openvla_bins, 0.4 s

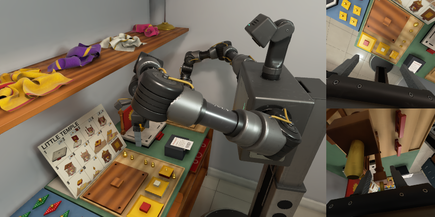R 121 -82 1546, -24 97 -3, 91 21 -36, 50. L -80 100 871, 0 86 51, 19 -50 84, 110. Base. Camera 884, 0 -86 -51

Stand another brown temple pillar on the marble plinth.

129 128 130 128 128 128 116 128 128 128 128 128 128 255 128 128 128
